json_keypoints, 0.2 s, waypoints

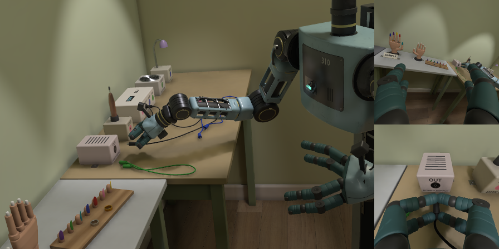R 582 -451 864, 76 -38 -54, -44 -90 0, 0, tips 19 -4 109, 19 6 110, -19 9 109, -19 -10 109. L 385 366 1071, 71 -70 -7, -65 -69 32, 112, tips 19 66 131, 19 -66 131, -19 -66 131, -19 66 131. Base. Camera 785 1086 1528, -24 -90 -38, -95 30 -11
{"right": {"points": [491.8, -406.0, 928.0, 586.9, -442.2, 863.5, 578.0, -460.1, 863.5], "thumb": [18.6, -4.2, 109.5], "index": [18.6, 6.5, 110.2], "middle": [-18.6, 9.3, 109.2], "ring": [-18.6, -9.8, 109.1]}, "left": {"points": [300.1, 450.1, 1079.6, 342.6, 320.5, 1092.0, 428.0, 411.5, 1049.9], "thumb": [18.6, 66.1, 131.0], "index": [18.6, -66.1, 131.0], "middle": [-18.6, -66.1, 131.0], "ring": [-18.6, 66.2, 131.0]}, "base": [0.0, 0.0, 0.000]}

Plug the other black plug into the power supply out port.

{"right": {"points": [508.4, -414.0, 912.3, 602.5, -454.2, 848.8, 592.9, -471.8, 848.8], "thumb": [18.6, 0.8, 105.4], "index": [18.6, -2.2, 103.9], "middle": [-18.6, 2.3, 104.2], "ring": [-18.6, -2.9, 104.1]}, "left": {"points": [300.2, 450.2, 1079.4, 342.6, 320.7, 1091.9, 428.2, 411.5, 1049.8]}, "base": [-0.1, -0.3, 0.000]}
